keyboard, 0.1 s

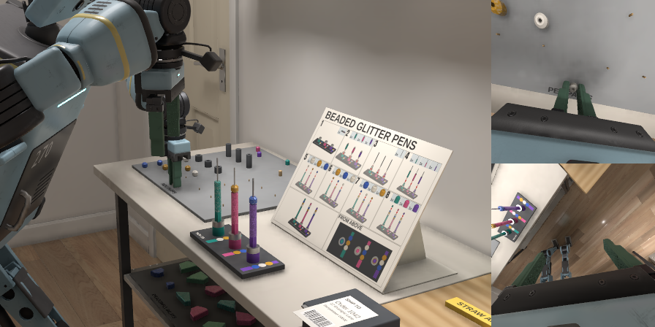R -132 321 1177, 0 100 0, -11 0 -99, 110. L -189 628 1868, 0 100 0, 48 0 -88, 16. Base. Camera 1454, 0 30 96, 100 0 0

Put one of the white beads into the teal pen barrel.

L> d1 r5 s3 x3
